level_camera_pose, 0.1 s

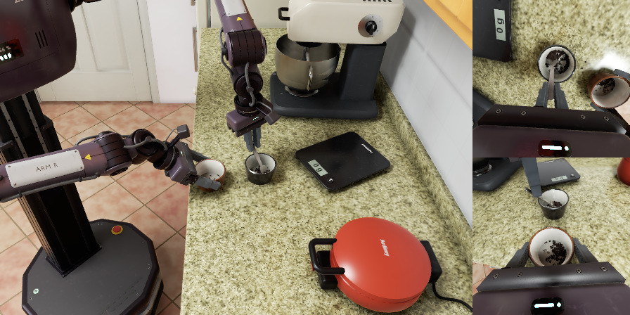R -53 727 730, 75 62 23, 30 0 -96, 83. L 58 681 791, 13 99 5, -84 14 -53, 11. Camera 762, 1 68 74, 100 -2 0
R487682432575562523530500404083 L515670448513599505416514447011

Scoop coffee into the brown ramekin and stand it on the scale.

R487682432575561523530500404070 L514670448512599506417513446000
